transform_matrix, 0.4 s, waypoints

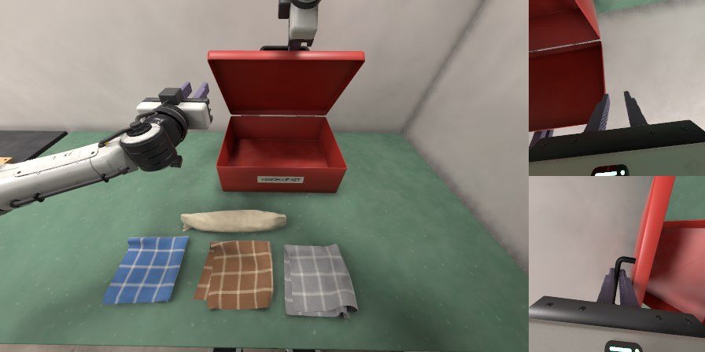R 726 -72 1162, 74 -1 -67, -67 2 -74, 12. L 647 176 1093, 100 -2 -2, 2 100 0, 34. Base. Head 0 46. Camera 151 0 1278, 70 0 -72, 0 -100 0
right matrix: -0.020 -0.670 0.742 0.726 -1.000 0.017 -0.012 -0.072 -0.005 -0.742 -0.670 1.162; gripper: 0.012
left matrix: -0.019 0.019 1.000 0.647 0.004 1.000 -0.019 0.176 -1.000 0.004 -0.020 1.093; gripper: 0.034
base: 0.000 0.000 0.000
head: 0.002 0.799

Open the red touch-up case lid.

right matrix: -0.013 -0.663 0.749 0.726 -1.000 0.008 -0.010 -0.072 0.000 -0.749 -0.663 1.163; gripper: 0.009
left matrix: -0.008 0.022 1.000 0.664 0.005 1.000 -0.021 0.147 -1.000 0.005 -0.008 1.098; gripper: 0.031
head: 0.003 0.801
